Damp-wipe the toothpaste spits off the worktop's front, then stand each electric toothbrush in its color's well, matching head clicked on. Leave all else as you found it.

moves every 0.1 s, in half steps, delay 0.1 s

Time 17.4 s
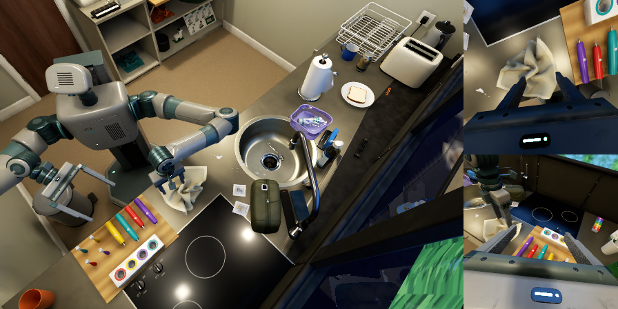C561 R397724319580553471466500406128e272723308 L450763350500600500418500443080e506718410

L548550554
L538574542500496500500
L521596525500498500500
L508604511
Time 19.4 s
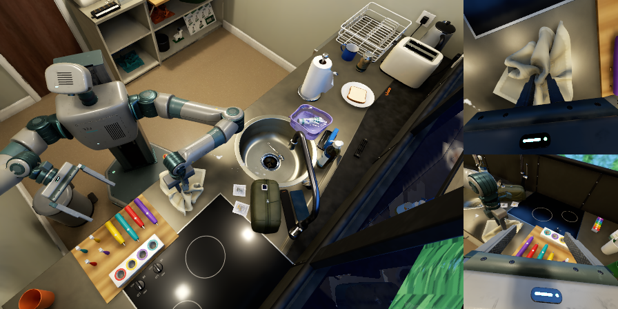C561 R397724319580553471466500406128e272723308 L457787357499600499419499441022e513732420

L503506504502500498490
L503506504502500498490
L501506504502500500493
L501506504502500500493
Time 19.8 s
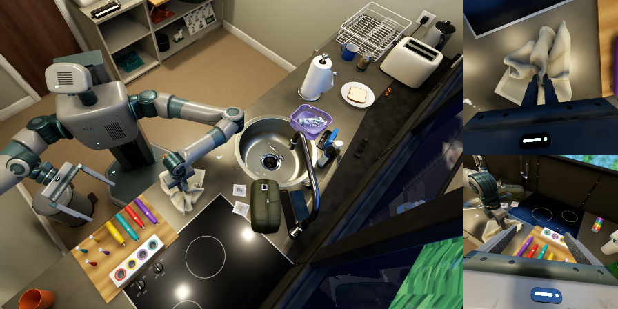C561 R397724319580553471466500406128e272723308 L457787357500600499419499441013e513732420

L501506504502500500494
L501498504502500498494
L503466506502500498494
L505428505
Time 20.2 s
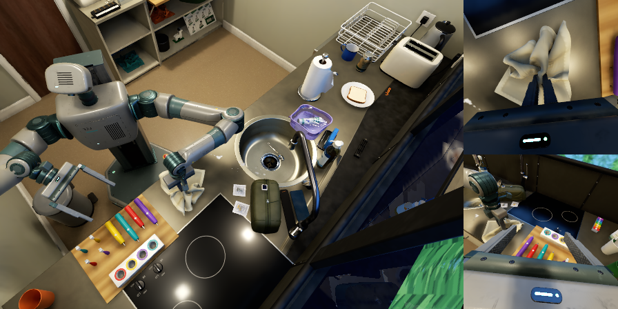C561 R397724319580553471466500406128e272723308 L457787357500600500419500441011e513731420

L505394507498502498500
L506374513496506499500
L512368524491516494500
L518368535484526491500e498436547
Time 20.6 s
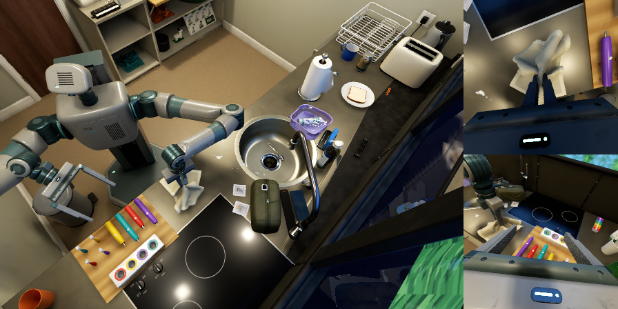C561 R397724319580553471466500406128e272723308 L458770359500600498418499443011e512724422

L529370548475540486500e504438579
L532376557471546483500e507448594
L524410546477538486500
L513448530486524490500
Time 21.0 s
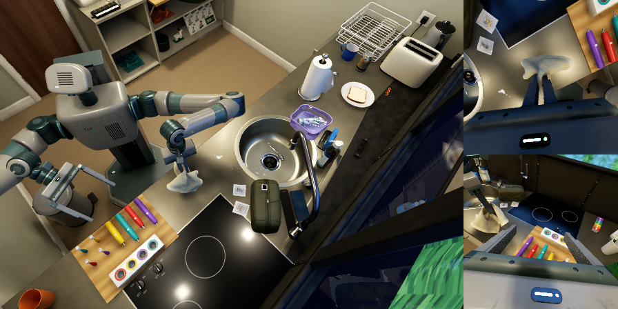C561 R397724319580553471466500406128e272723308 L463751366506598483408499461011e513716434

hold
hold
hold
hold
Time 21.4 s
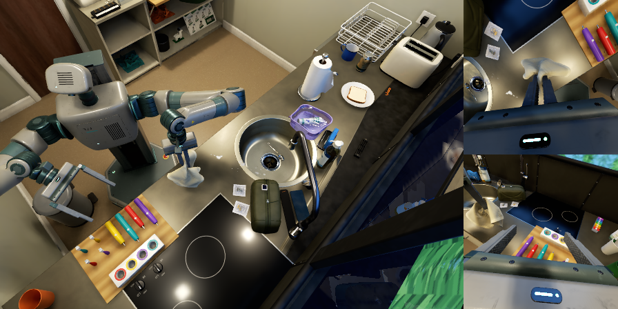C561 R397724319580553471466500406128e272723308 L464748367507598481406500465011e513715436

hold
L498498502500502500500
L498498500
hold
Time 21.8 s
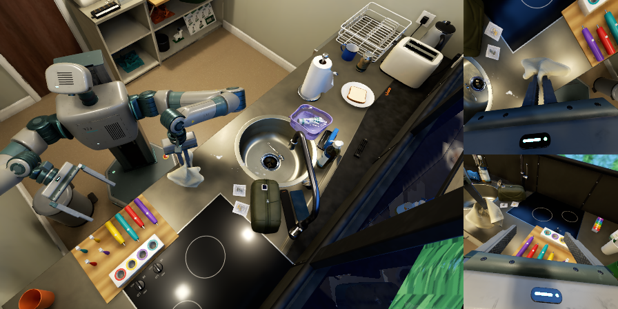C561 R397724319580553471466500406128e272723308 L464748368507598481406500465011e513715436

R498498502
hold
hold
hold
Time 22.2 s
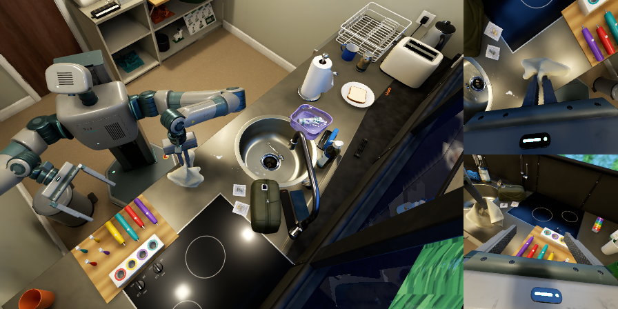C561 R397724319580553471466500406128e272723308 L464748368507598481406500466011e513715436

hold
hold
B500502502
B501509512
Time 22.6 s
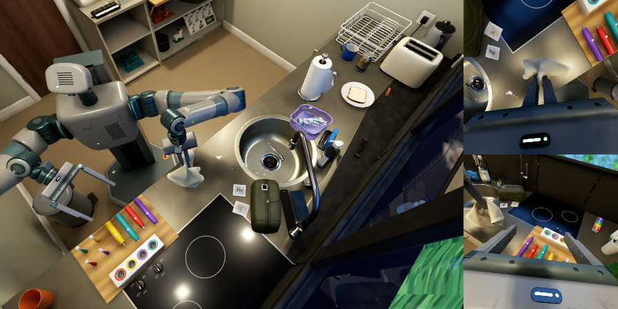C561 R398724319580553471466500406128e273723308 L464748368507598481406500465011e513715437

B502519526
B504531542
B504541555
B504548565
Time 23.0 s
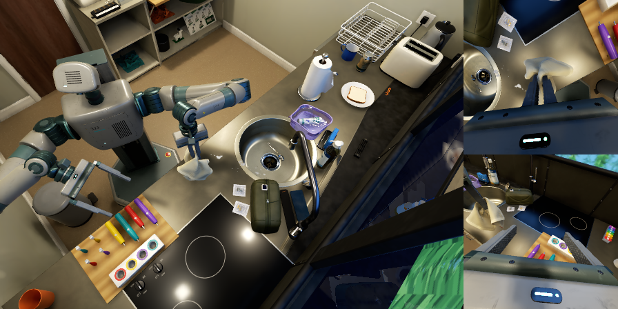C561 R422724328583553481477501403128e300723304 L483748384509598482410501456011e525715458

B504552571
B504554573
B504552571
B504548565
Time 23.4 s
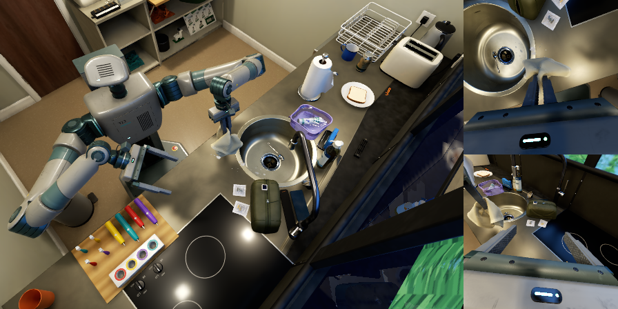C561 R467724353585553498497500400128e352723304 L515748420512598484421500439010e540715501

B504541556
B503532544
L493496497500496498500 B502520530
B501509514
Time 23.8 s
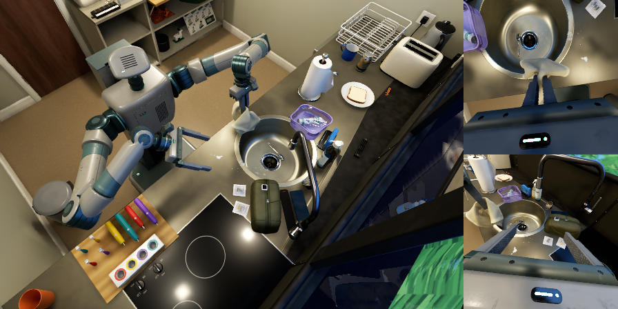C561 R493724375584553509510500401128e384723309 L531749447514598485430499428010e544715530

hold
L495496495502498500500
L498498500
hold
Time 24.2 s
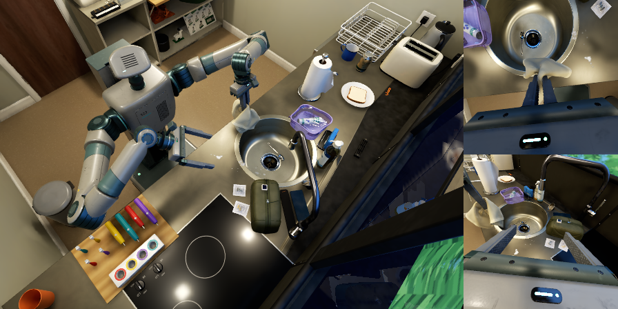C561 R492724374584553510511501401128e385723309 L530748447515598486431500427010e544715531

hold
hold
hold
hold
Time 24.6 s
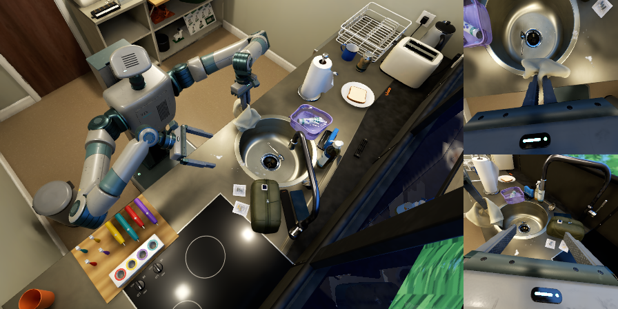C561 R493724375584553510511500401128e386723310 L531748448515598486431500427010e544715531

hold
hold
hold
hold
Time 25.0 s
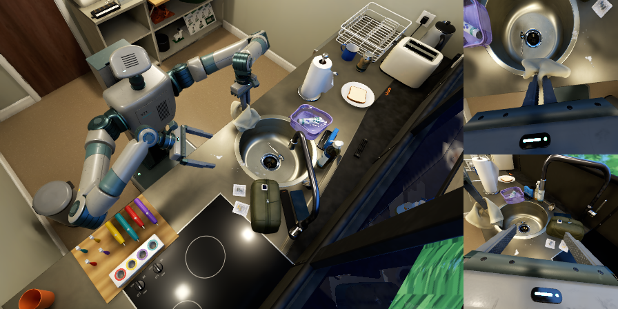C561 R493724375584553510511500401128e386723310 L531748448515598486431500427010e544715531

hold
hold
hold
hold
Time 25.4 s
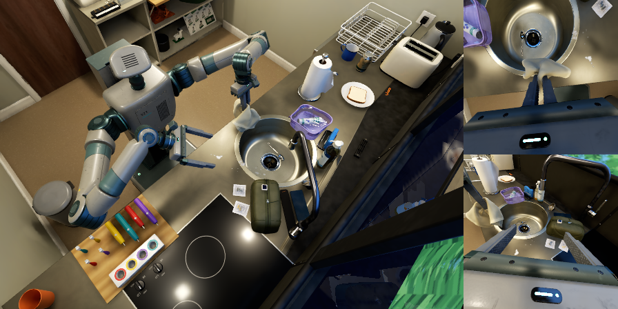C561 R493724375584553510511500401128e386723310 L531748448515598486431500427010e544715531

hold
hold
hold
hold
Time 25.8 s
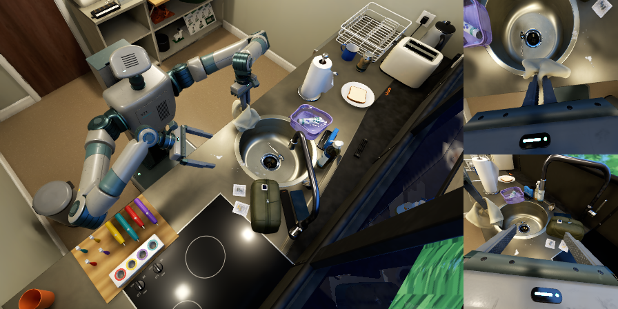C561 R493724375584553510511500401128e386723310 L531748448515598486431500427010e544715531

hold
hold
hold
hold
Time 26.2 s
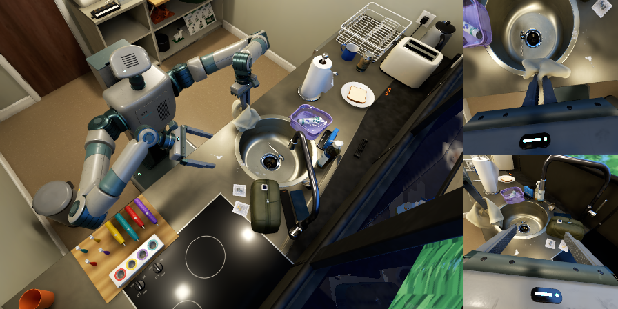C561 R493724375584553510511500401128e386723310 L531748448515598486431500427010e544715531

hold
hold
hold
hold
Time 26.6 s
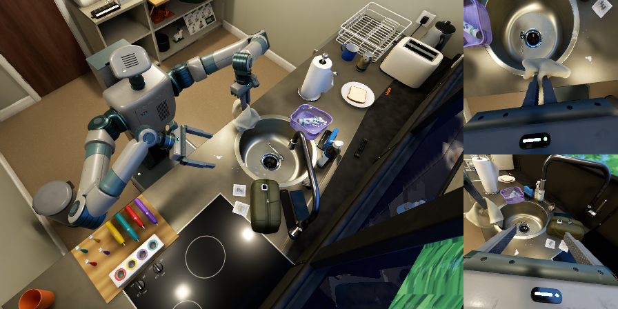C561 R493724375584553510511500401128e386723310 L531748448515598486431500427010e544715531

hold
hold
hold
R529502470500508498460 L523510471495502495500
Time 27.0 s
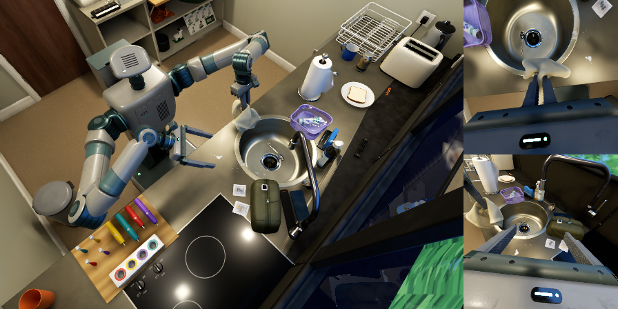C561 R493724375584553510511500401128e386723310 L531748448515598486431500427010e544715531

R563504440499516496460 L548524441488508488500
R590508413499522496460 L570536414483510485500
R602510401499524496460 L580542403480512481500
R604508400499524494460 L582540400478514481500
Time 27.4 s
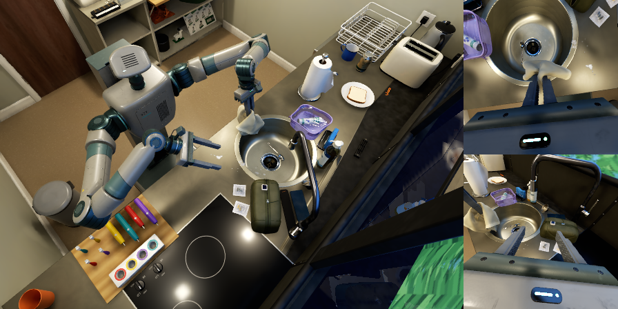C561 R504725364585552502502500400053e391726310 L540753437520596479428499431010e547719528

R602508399497526494487 L580538403478514480500e515532479
R602506399497526492500 L580538403476514480500
R602506399497528494500 L580540403478514480500
R602508399499526494500 L577548405478514481500
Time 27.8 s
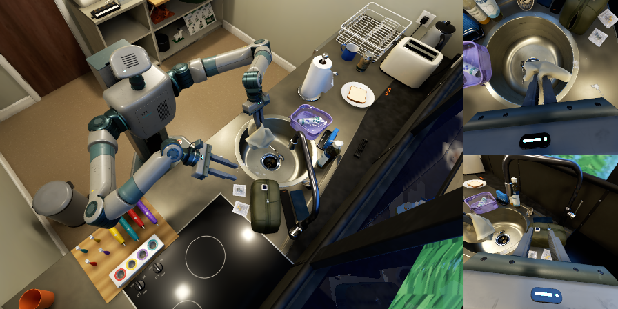C561 R521727348586550490489499401040e399728312 L552759422527591467423499436010e549724524

R604508398499526494500 L569556411478512481500
R602508399497526492500 L561570420481510483500
R602506399497526492500 L552582428481508483500
R600506399497528492500 L546594437481506485500
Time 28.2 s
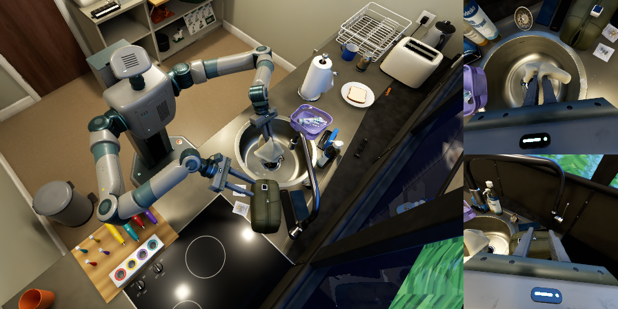C561 R537729332585547478475499403040e408730315 L563770409532584457420500440010e551731520

R602506399499528492500 L541602442481504487500e508562490
R602506399497528494500 L537606445483502487500e508562486
R602506399497526494500 L535608447483502487500e507566483
R600506399497526494500 L533610447483502487500e506566479
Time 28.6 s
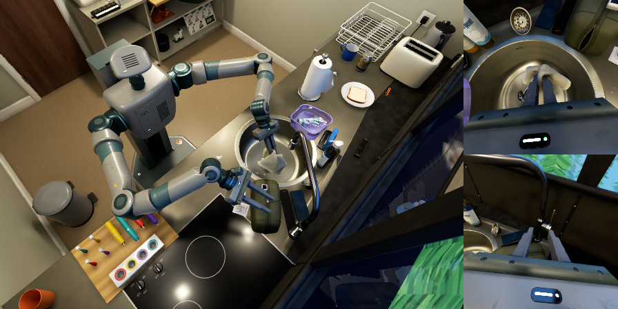C561 R554730316582545466462499408040e421730322 L570786400538578450420500440010e552741518

R593506404499526492500 L532604450484502489500
R567504429 L522576464
L510544478
R511496484
